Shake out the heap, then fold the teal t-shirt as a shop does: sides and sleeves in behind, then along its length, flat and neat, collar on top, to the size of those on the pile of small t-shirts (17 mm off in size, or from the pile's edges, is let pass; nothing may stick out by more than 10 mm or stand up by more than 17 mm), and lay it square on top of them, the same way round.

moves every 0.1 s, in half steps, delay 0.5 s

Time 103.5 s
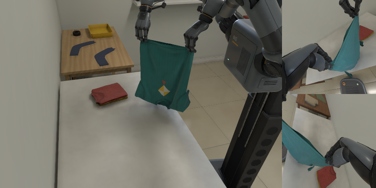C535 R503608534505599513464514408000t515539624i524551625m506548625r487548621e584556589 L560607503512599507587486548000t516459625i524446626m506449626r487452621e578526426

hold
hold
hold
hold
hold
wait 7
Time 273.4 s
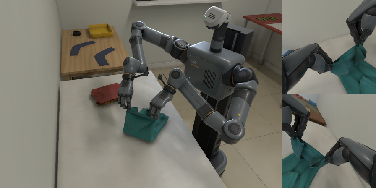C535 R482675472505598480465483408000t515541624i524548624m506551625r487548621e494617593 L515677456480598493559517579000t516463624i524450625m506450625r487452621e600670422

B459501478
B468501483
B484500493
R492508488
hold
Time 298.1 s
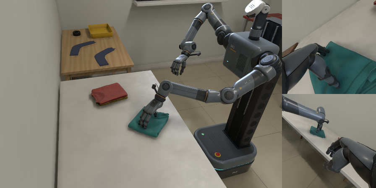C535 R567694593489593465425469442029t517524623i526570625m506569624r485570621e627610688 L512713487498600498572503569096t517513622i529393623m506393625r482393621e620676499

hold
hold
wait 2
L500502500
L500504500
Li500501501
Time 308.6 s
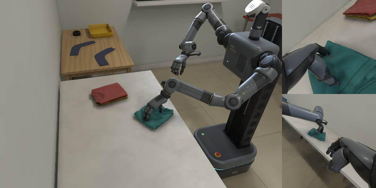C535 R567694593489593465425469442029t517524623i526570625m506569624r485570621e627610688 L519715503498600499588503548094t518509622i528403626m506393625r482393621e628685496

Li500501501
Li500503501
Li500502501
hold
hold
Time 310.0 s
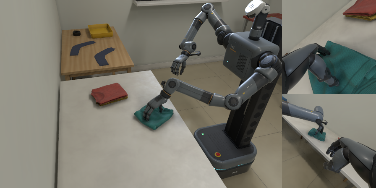C535 R567694593489593465425469442029t517524623i526570625m506569624r485570621e627610688 L519715503498600499588503548094t517509622i528403626m506393624r482393621e628685496

hold
L501502502500502500500
L504500505500504500500
L506500513500506500500
L508500518500508500500t501500500
L512500523500510500500
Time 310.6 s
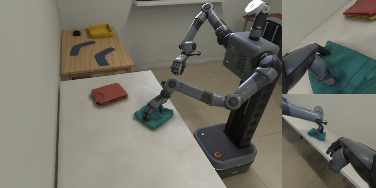C535 R567694593489593465425469442029t517524623i526570625m506569624r485570621e627610688 L519715503498600499588502548094t517509622i528403626m506393625r482393621e628685496

L513502525500512500500
L511502528500514500500
L511502528500514500500
L514500529500514500500
L514500529500514500500
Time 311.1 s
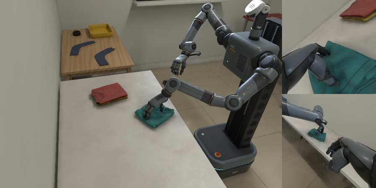C535 R567694593489593465425469442029t517524623i526570625m506569624r485570621e627610688 L520715507497600499590503543093t518508622i528404626m506393625r482393621e629686496

L513502527499514498500
L511502528500514500500
L512500530502514499500
L514500529502514499500
L514502529500514500500
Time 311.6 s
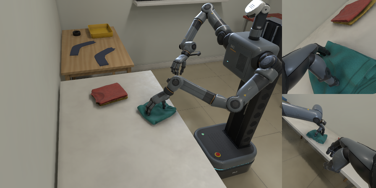C535 R567694593489593465425469442029t517524623i526570625m506569624r485570621e627610688 L524715514497600499595503531093t518508622i528404626m506393625r482393621e632688495

L513502527500514500500
L512500530500514500500t500499500
L512500530500514500500
L512500530500514500500
L513502527500514500500
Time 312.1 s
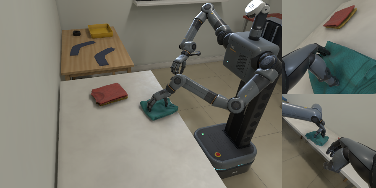C535 R567694593489593465425469442029t517524623i526570625m506569624r485570621e627610688 L527715522497600500598503518093t518508622i528404626m506393625r482393621e634690495

L513502527500514500500
L512500523500512500500
L508500518500508500500
L504502513502506499500
L503502509
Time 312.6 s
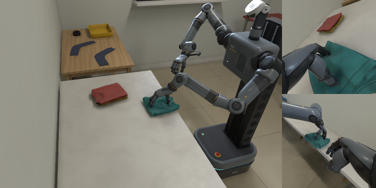C535 R567694593489593465425469442029t517524623i526570625m506569624r485570621e627610688 L531715530497600500600503506093t518508622i528404626m506393625r482393621e636692496

L501500504500502500500
hold
Lt500499501
Li500500501
hold
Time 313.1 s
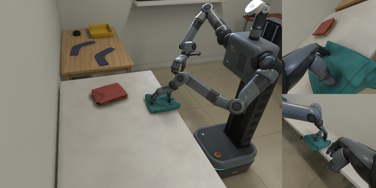C535 R567694593489593465425469442029t517524623i526570625m506569624r485570621e627610688 L533715536497600501600503496093t518508622i528405626m506393625r482393621e636692496

Lt500501500i500500499
Li500499499
Li500497498
Li501493498
Li501490497
Li501489496
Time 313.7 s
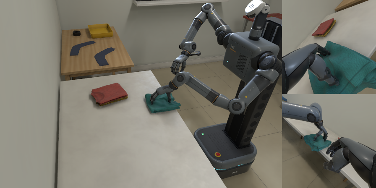C535 R567694593489593465425469442029t517524623i526570625m506569624r485570621e627610688 L533715536497600500600503495093t518507623i528404626m506393625r482393621e636692496

Li501489496
Li501490496
Li501490496
hold
Li501492497
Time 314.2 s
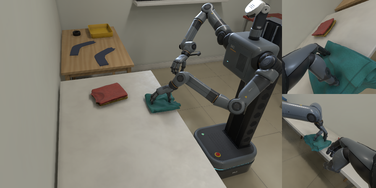C535 R567694593489593465425469442029t517524623i526570625m506569624r485570621e627610688 L533715536497600500600503495094t518508623i528403626m506393625r482393621e636692496

hold
hold
Lt499500499i500499499
Li500501500
hold
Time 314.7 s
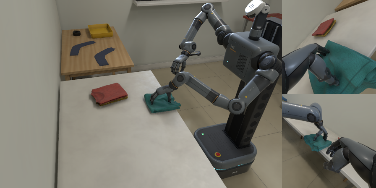C535 R567694593489593465425469442029t517524623i526570625m506569624r485570621e627610688 L533715536497600500600503495096t518508623i529394623m506393625r482393621e636692496

Lt500499501i500502501
Lt500499500i500503501
Lt500499500i500503501
Lt500499500i500504501
Li500504501
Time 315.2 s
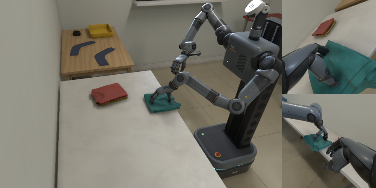C535 R567694593489593465425469442029t517524623i526570625m506569624r485570621e627610688 L533715536497600500600503495096t517509622i530390621m506393625r482393621e636692496

Lt501500500i499505502
Li499506502
Li499506502
Li499506502
Li500505501
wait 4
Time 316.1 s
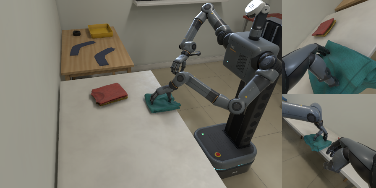C535 R567694593489593465425469442029t517524623i526570625m506569624r485570621e627610688 L533715536497600500600503495096t518509622i529399625m506393625r482393621e636692496

hold
Li500502501
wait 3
Li500501500
Li500499500
Li500499499
Li500498499
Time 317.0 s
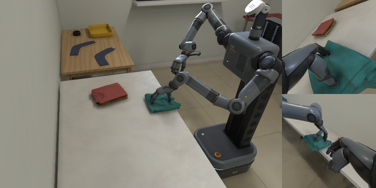C535 R567694593489593465425469442029t517524623i526570625m506569624r485570621e627610688 L533715536497600500600503495094t518509622i528404626m506393625r482393621e636692496

hold
hold
Lt500499500
hold
Li500501500
hold
Li500501501
Li500502501
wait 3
Li500500499
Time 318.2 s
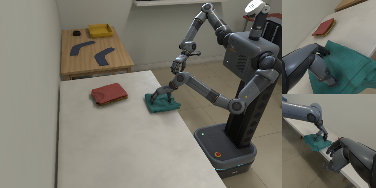C535 R567694593489593465425469442029t517524623i526570625m506569624r485570621e627610688 L533715536497600500600503495094t518508622i528403625m506393625r482393621e636692496

Li500499500
Li500499500
Lt499500500
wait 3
Li500499500
hold
Lt500500501
Li500499499
hold
Lt501499500i500498499
hold
hold
Li500501500
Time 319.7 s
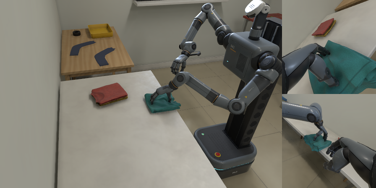C535 R567694593489593465425469442029t517524623i526570625m506569624r485570621e627610688 L533715536497600500600503495095t517509622i528402626m506393625r482393621e636692496

hold
Li500502501
Li500502501
Li500503501
hold
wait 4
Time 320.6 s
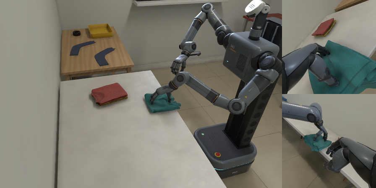C535 R567694593489593465425469442029t517524623i526570625m506569624r485570621e627610688 L533715536497600500600503495094t518508622i528402626m506393625r482393621e636692496

Li500501500
Li500500499
Li500499500
hold
Li500501501
hold
Li500501500
hold
Li500499499
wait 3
Li500501501
Li500502501
L502502499
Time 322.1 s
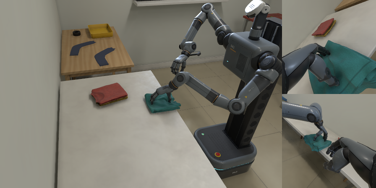C535 R567694593489593465425469442029t517524623i526570625m506569624r485570621e627610688 L533715536497600500600503495094t518508622i528403626m506393625r482393621e636692496

L506502500
L509500501
L509500503
L508502504i500500499
Li500499500
hold
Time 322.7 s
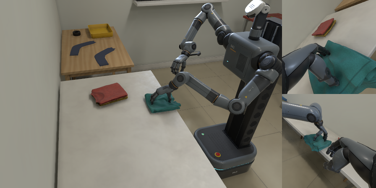C535 R567694593489593465425469442029t517524623i526570625m506569624r485570621e627610688 L534715536497600500600503495094t518508622i528403626m506393625r482393621e637693496

L500500500i500501500
Li500501500
hold
hold
hold
